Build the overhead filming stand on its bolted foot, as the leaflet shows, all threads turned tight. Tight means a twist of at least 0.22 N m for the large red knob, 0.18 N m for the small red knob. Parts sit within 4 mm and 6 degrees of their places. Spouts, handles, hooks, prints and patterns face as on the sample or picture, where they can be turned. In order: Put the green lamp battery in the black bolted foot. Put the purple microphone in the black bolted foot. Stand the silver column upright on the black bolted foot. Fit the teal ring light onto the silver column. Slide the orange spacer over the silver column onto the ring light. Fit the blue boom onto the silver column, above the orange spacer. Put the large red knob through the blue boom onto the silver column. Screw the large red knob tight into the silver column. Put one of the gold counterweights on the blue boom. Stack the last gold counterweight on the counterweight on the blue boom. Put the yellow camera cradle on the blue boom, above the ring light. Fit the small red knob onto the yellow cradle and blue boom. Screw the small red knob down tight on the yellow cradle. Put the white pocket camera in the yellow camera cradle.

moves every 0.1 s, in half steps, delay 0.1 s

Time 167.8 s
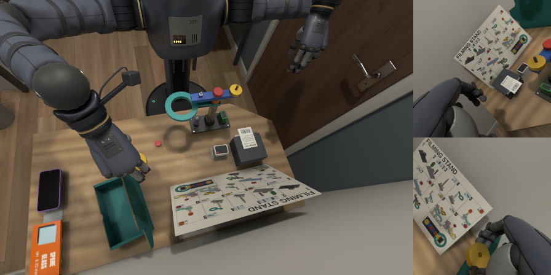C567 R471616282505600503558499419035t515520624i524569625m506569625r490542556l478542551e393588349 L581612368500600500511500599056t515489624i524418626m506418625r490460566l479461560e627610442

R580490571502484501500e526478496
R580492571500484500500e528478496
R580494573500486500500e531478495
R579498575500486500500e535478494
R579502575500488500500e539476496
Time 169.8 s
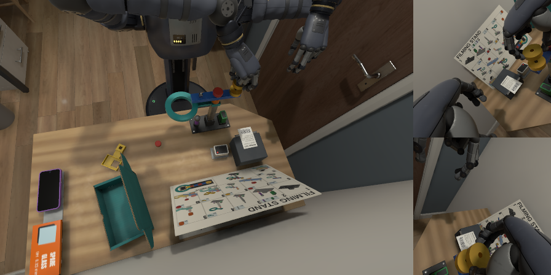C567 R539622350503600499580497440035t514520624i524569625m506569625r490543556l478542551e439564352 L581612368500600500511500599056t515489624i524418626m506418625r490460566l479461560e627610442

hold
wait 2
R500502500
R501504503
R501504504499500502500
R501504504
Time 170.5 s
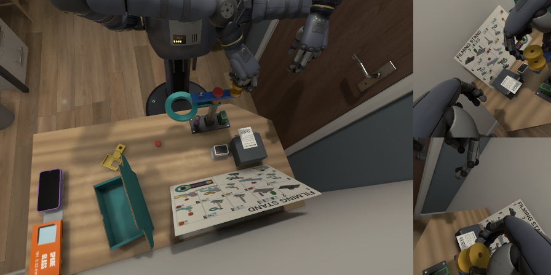C567 R539622350503600499580497440035t514520624i524569625m506569625r490543556l478542551e439564352 L581612368500600500511500599056t515489624i524418626m506418625r490460566l479461560e627610442

R501506503
R500510500
R498510499
R499510502
R499508502
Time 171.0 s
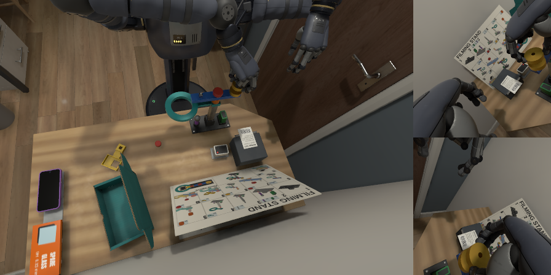C567 R540625350502600499580498440035t514520624i524569625m506569625r490543556l478542551e440565351 L581612368500600500511500599056t515489624i524418626m506418625r490460566l479461560e627610442

R500508500
R500508500t502520495m500489496
R500510500
R500510500
R500510500
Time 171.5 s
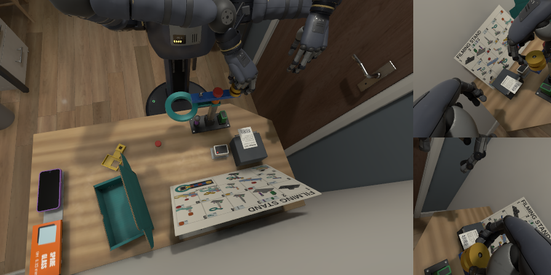C567 R540627351502600499580498440034t515520624i524569625m506569625r490543556l478542551e440565351 L581612368500600500511500599056t515489624i524418626m506418625r490460566l479461560e627610442

R499510502
R497508501
R498504499
hold
hold
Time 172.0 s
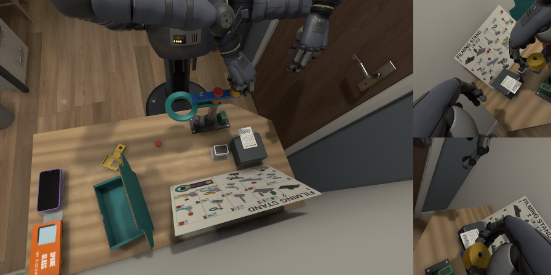C567 R540629351502600499580498440034t515520624i524569625m506569625r490543556l478542551e441566350 L581612368500600500511500599056t515489624i524418626m506418625r490460566l479461560e627610442

Rt501515497i499493498m500492497
R500500500t500505499i500498499m500497499
Rt500499500i500501500m500501500
Rt500498500i500502500m500502500
Rt500497500i500503500m500503500
Rt500496500i500504500m500504500
Rt500492500i500511500m500511500r500498503l501498502
Rt500495500i499509500r500499503l501498503
R500496500t500499500i499504500m500504500r500498507l500498506
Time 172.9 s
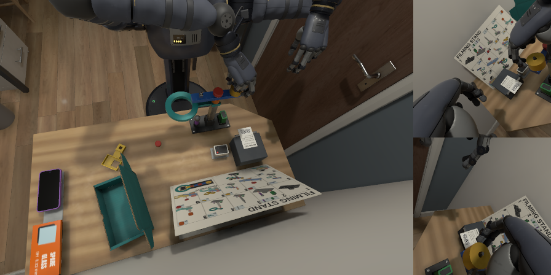C567 R540630351502600499580498440048t515513624i524576625m506576626r490542557l478541552e441566350 L581612368500600500511500599056t515489624i524418626m506418625r490460566l479461560e627610442

R500482500t500499500i500503500m500502500r500499505
R496468499i500502500r500500504
R482466497r500500502l501500502e476488509
R464472489r500500502
R433478479501502498500l500500502
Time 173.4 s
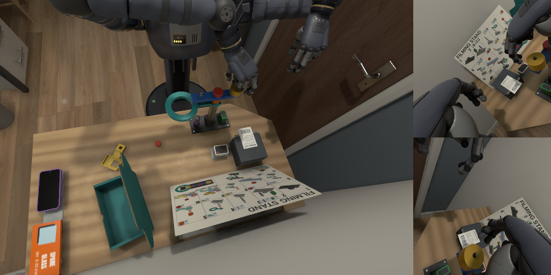C567 R538624350502600499580498440057t515510624i524583625m506583625r490541564l478539558e438565351 L581612368500600500511500599056t515489624i524418626m506418625r490460566l479461560e627610442

R408482471r500499501l500500501
R397486468e392522502
R396492470501500498500e391528508
R396494471501498498500e390536511
R395498473502496501500e393546515
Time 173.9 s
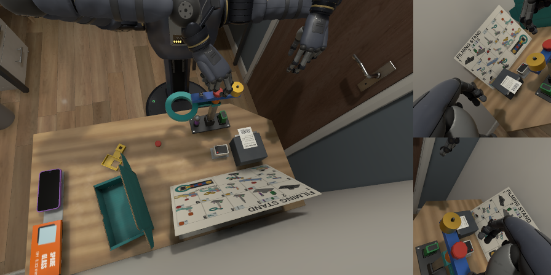C567 R515620343504600499579496439058t515510624i524583625m506583625r490540566l479539560e413569352 L581612368500600500511500599056t515489624i524418626m506418625r490460566l479461560e627610442

R395506475501494503500e397552520 L500500500
R395516480499492502500e401558528
R399528481499492502500
R405540483499492502500
R410552478499492502500
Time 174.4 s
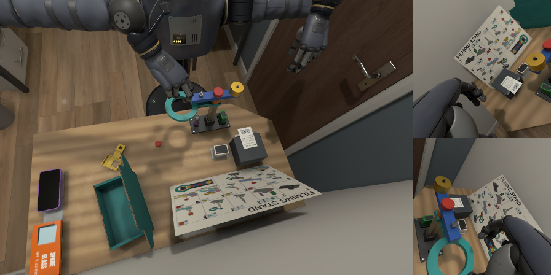C567 R486623337504600499583496444058t515510624i524583625m506583625r490540566l479539560e384585358 L581612368500600500511500599056t515489624i524418626m506418625r490460566l479461560e627610442

R416562474497490501500
R422568469497488503500
R426570468499488504500
R429572467499490502500
R429574465497490501500
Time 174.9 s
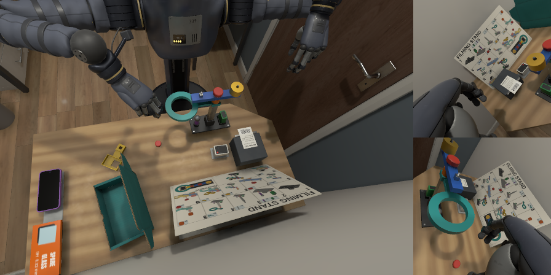C567 R464640329503600498588497452058t515510624i524583625m506583625r490540566l479539560e367605368 L581612368500600500511500599056t515489624i524418626m506418625r490460566l479461560e627610442

R430574463497490501500
R432576464500490500500
R434576463500490500500
R436578463500492500500
R439576466500494500500
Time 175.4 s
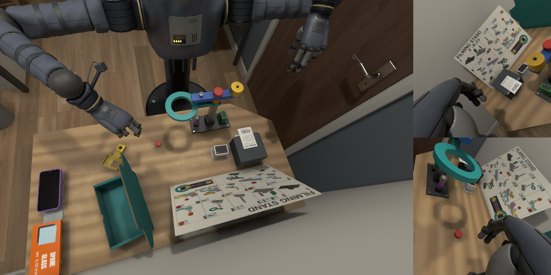C567 R445661320503600498592497461058t515510624i524583625m506583625r490540566l479539560e360617379 L581612368500600500511500599056t515489624i524418626m506418625r490460566l479461560e627610442

R446574471
R462564480
R478554489
R491544495
R499534497
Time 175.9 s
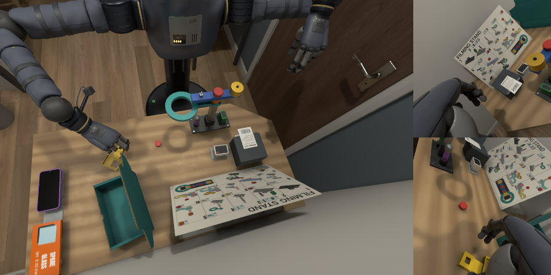C567 R432679313503600499593497463058t515510624i524583625m506583625r490540566l479539560e359620381 L581612368500600500511500599056t515489624i524418626m506418625r490460566l479461560e627610442

R500518500
R500506500500498500500
hold
hold
R503516499t500506500i500495500m500495500
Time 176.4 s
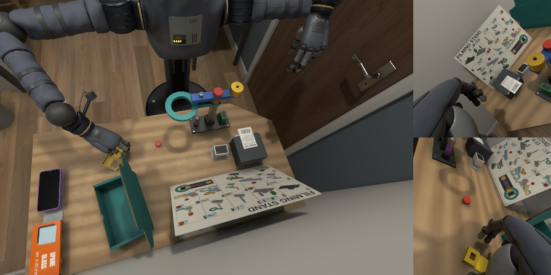C567 R432684312503600499593497464058t515510624i524583625m506583625r490540566l479539560e359621380 L581612368500600500511500599056t515489624i524418626m506418625r490460566l479461560e627610442

R503532499
R501534498502500501500i500495500m500495500
R500526500t500504500i500495500m500495500
R499514502t500504500i500495500m500495500
Rt500504500i500496500m500495500
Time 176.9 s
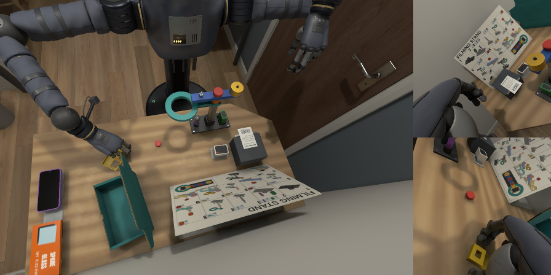C567 R432691312503600499593497464045t515516624i524577625m506576626r490540566l479539560e360621378 L581612368500600500511500599056t515489624i524418626m506418625r490460566l479461560e627610442

R500500500t500504500i500496500m500495500
Rt500504500i500496500m500495500
Rt500504500i500496500m500495500
Rt500504500i500496500m500494500
Rt500504500i500496500m500494500
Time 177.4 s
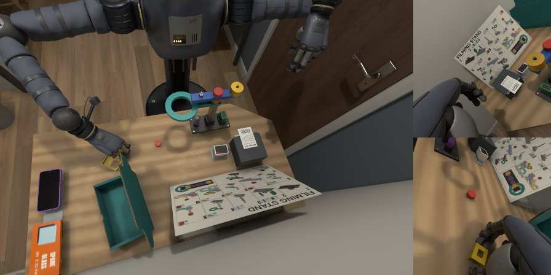C567 R432691312503600499593497464032t515522624i524570625m506568626r490540566l479539560e360621378 L581612368500600500511500599056t515489624i524418626m506418625r490460566l479461560e627610442

Rt500505500i500496500m500494500
Rt501500500i500496500m500500499
Ri500496500
Rt500500499i500496500
R500500500t500508498i500499499m500496499
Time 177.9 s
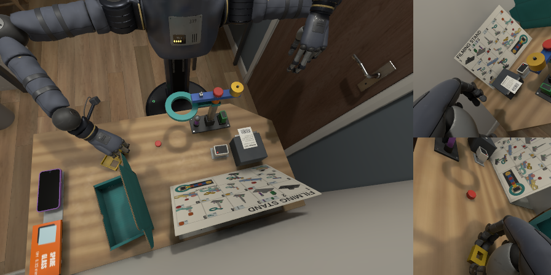C567 R432691312503600499593497464027t515523625i524564625m506565625r490540566l479539560e360621378 L581612368500600500511500599056t515489624i524418626m506418625r490460566l479461560e627610442

Rt501519496i499495498m500491498r500501498l500500498
Rt502527493i498491497m499488496r500500497l501500497
Rt502526492i498488496m499487495r500500497
Rm499486494r500500497l501501497
R500496500r500500497
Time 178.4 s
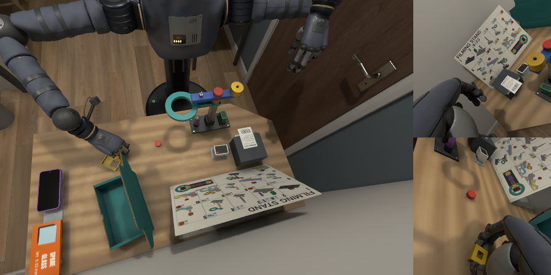C567 R432691312503600499593497464023t515526624i523564625m506564625r490540563l479539557e360621378 L581612368500600500511500599056t515489624i524418626m506418625r490460566l479461560e627610442

R500482500r500500497l500500498
R500462500499500502500r500500497l500500498
R502432501501506504500
R504406501504512508500r500501498l500501498
R511394504507518511500
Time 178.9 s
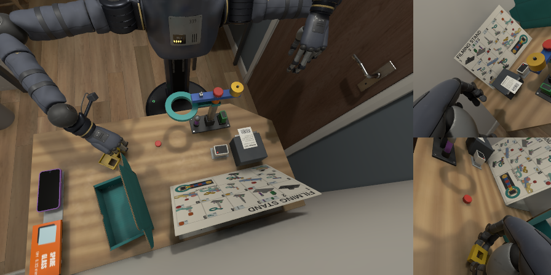C567 R432683312501600499593499462023t515526624i524564625m506564625r491540559l479540553e359621379 L581612368500600500511500599056t515489624i524418626m506418625r490460566l479461560e627610442

R520396508508524513500
R535402515508528513500r499501499l500501499
R550406522508530513500e523458461
R561414525507530511500
R568420530505530510500r500501499
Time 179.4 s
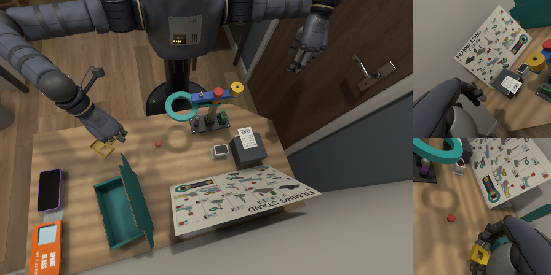C567 R439655316491599507581511443023t515526624i524564625m506564625r490541557l478541552e362614374 L581612368500600500511500599056t515489624i524418626m506418625r490460566l479461560e627610442

R571426533505532506500
R574426532501532503500
R577428528498532499500
R580434525496530499500e561428460
R586446525493530496500
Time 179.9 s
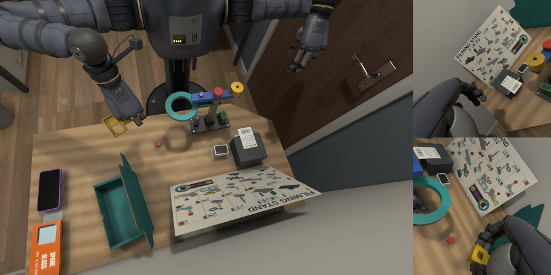C567 R459635324489599512561516422023t515526624i524564625m506564625r490542556l478542551e374599361 L581612368500600500511500599056t515489624i524418626m506418625r490460566l479461560e627610442

R594456527491530495500
R596468534489528494500
R599476539488526492500e591428478
R598482543488524492500
R594484546487524494500
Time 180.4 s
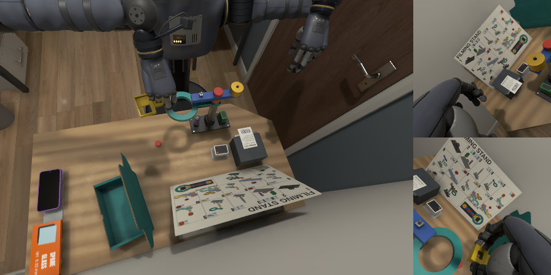C567 R485624332496600505538506408023t515526624i524564625m506564625r490542556l478542551e396579353 L581612368500600500511500599056t515489624i524418626m506418625r490460566l479461560e627610442

R593488546489520494500
R584494541493516496500e603452505
R556504528497510497500
R529512515t500524492m500485493r500501499
R509518505501502498500
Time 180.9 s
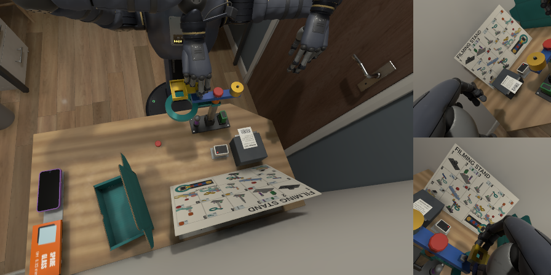C567 R507622343500600496523497403023t515526624i524564625m506564625r490542556l478542551e422565352 L582612368500600500511500599056t515489624i524418626m506418625r490460566l479461560e627610442

R500520500
hold
R500504500
Rt502525492
hold
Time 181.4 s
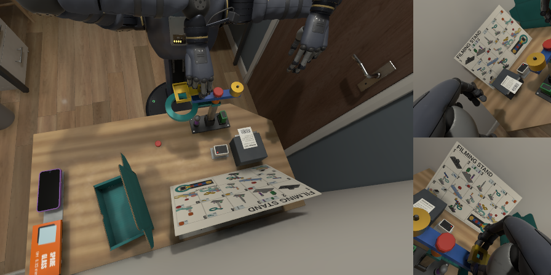C567 R509625344501600497522497402023t514526624i524563625m507564625r490543556l478542551e425566351 L581612368500600500511500599056t515489624i524418626m506418625r490460566l479461560e627610442

hold
R501502498499502502500
R503504499498504506500
R503504499500506506500
R503504499500506506500
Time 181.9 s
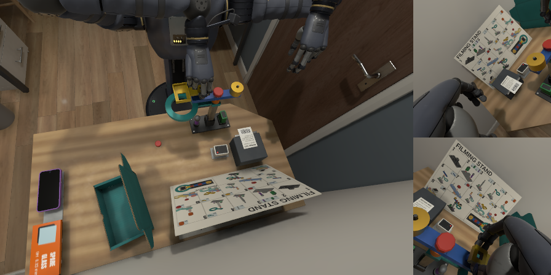C567 R509626343499600496520497402023t514526624i524563625m507564625r490543556l478542551e426566351 L581612368500600500511500599056t515489624i524418626m506418625r490460566l479461560e627610442

R501506498t503525492m498485493
R500510500
R499512502
R500510500
R500510500
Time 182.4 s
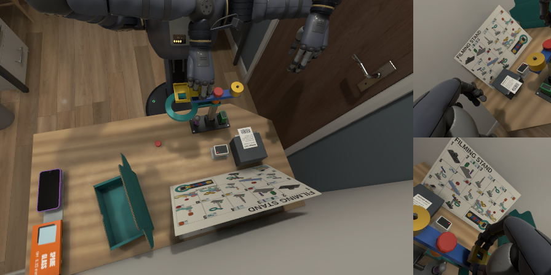C567 R509628343496600496518497402023t515525624i524563625m506563625r490543556l478542551e429566351 L581612368500600500511500599056t515489624i524418626m506418625r490460566l479461560e627610442

R500510500
R500510500
R500510500500498500500
R500510500500496500500
R498510499500494500500
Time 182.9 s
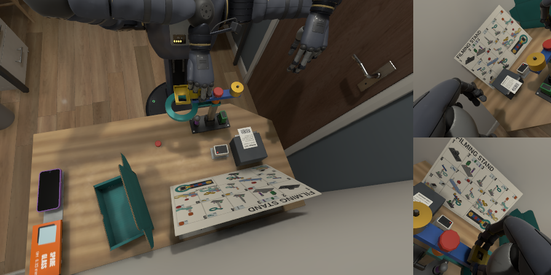C567 R509631343496600496518497402023t515525624i523563625m506563625r490543556l478542551e429567350 L581612368500600500511500599056t515489624i524418626m506418625r490460566l479461560e627610442

R497512501
R499510502500496500500
hold
R500502500
hold
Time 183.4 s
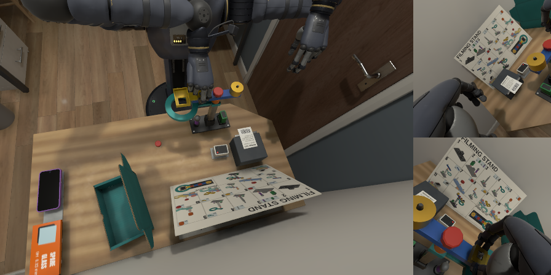C567 R509633343496600496522497403023t515525624i523563625m506563625r490543556l478542551e429568349 L581612368500600500511500599056t515489624i524418626m506418625r490460566l479461560e627610442

hold
Rt501513497i499495499m500492497
R500500500t501500500i500499500m500499500
Rt500499500i500501500m500501500
R500500500t500498500i500503500m500503500
Rt500497500i500504500m500504500
Rt500493500i500508500m500509500r500499502l500499502
Rt500496500i500507500r500497503l500499504
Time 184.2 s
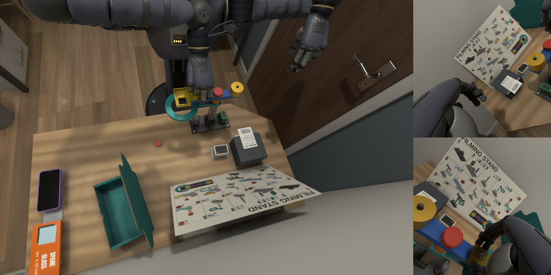C567 R509633343496600496522497403029t515522624i523567625m506567625r490543556l478542551e429568349 L581612368500600500511500599056t515489624i524418626m506418625r490460566l479461560e627610442

Ri500505500r500498506l500499503
R500494500t500498500i500505500m500505500r500499504l501499505
R500478500t500494500i500508500m500508500e494488511
R494462498r500500502l501499503
R482460492500496500500r500500502l500500502
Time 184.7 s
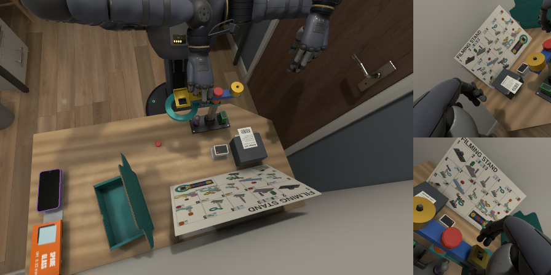C567 R509631343496600496522497403047t515516624i523577625m506578625r490540562l479540557e428567350 L581612368500600500511500599056t515489624i524418626m506418625r490460566l479461560e627610442

R464466482501492498500r500500502
R437470466503486499500r500500502l500500501
R418476453504482499500r500500502
R413492450504480501500r500500502e388550509
R419512451502478501500e400556513
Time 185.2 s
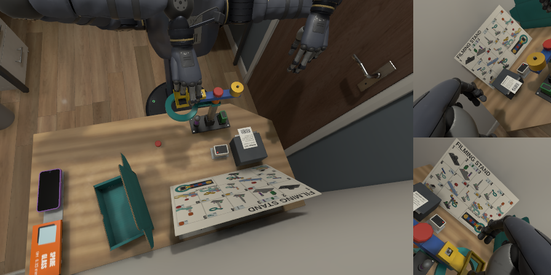C567 R497622336497600498531499405054t515512624i524581625m506582625r490540565l478539559e409572351 L581612368500600500511500599056t515489624i524418626m506418625r490460566l479461560e627610442

R432536456501476503500
R441558461499474502500
R450578465499474502500
R455590471499474502500
R462596475500472500500e449566515
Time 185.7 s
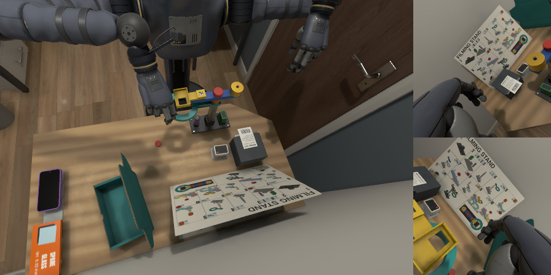C567 R478633325496600498552500415054t515512624i523581625m506582625r490540566l479539560e386590353 L581612368500600500511500599056t515489624i524418626m506418625r490460566l479461560e627610442

R467598479500472500500e455560517
R472600483501474498500e464558516
R479602487501476496500
R486600491501478496500
R491592495503482497500
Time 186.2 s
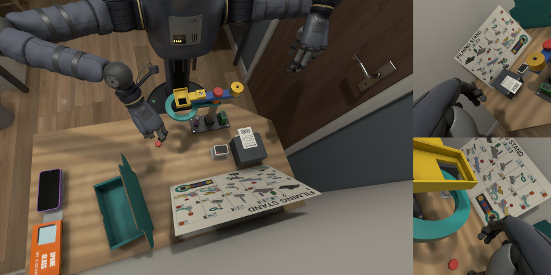C567 R470661319498600498572500431054t515512624i523581625m506582625r490540566l479539560e375607357 L581612368500600500511500599056t515489624i524418626m506418625r490460566l479461560e627610442

R497580497503488497500
R500568500503492499500
R500552500501496498500e506512494
R500536500
R500516500
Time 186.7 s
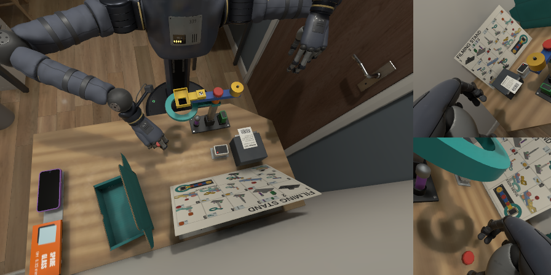C567 R469682319500600500579500439054t515512624i523581625m506582625r490540566l479539560e375615356 L581612368500600500511500599056t515489624i524418626m506418625r490460566l479461560e627610442

hold
hold
R500516500t500502500i500498500m500498500
R500532500501500503500t500505500i500495500m500495500
R500536500t500505500m500495500
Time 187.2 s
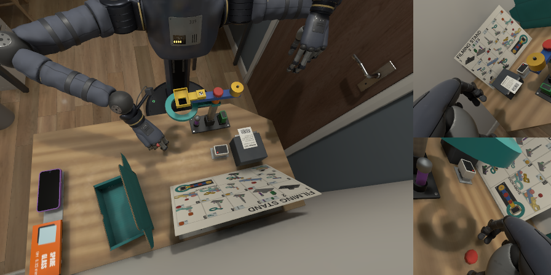C567 R469685319500600500579499439054t515512624i523581625m506582625r490540566l479539560e375616356 L581612368500600500511500599056t515489624i524418626m506418625r490460566l479461560e627610441

R500528500500498500500t500505500i500495500m500495500
R499516502t500504500i500496500m500495500
Rt500504500i500496500m500495500
Rt500504500i500496500m500495500
Rt500504500i500496500m500495500
